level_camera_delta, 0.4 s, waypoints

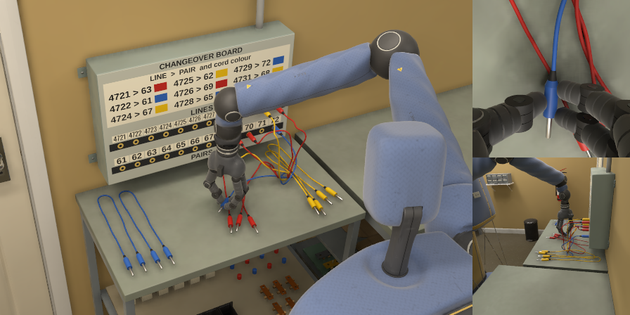R 8 1274 1496, -1 100 1, 91 1 -41, 8, tips 0 -16 176, 15 14 177, -15 14 177. Base. Camera 1312, 2 60 80, 100 -3 0

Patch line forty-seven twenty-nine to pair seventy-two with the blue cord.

R507499493499487499492t500512495i500491497m500492497 B500500500
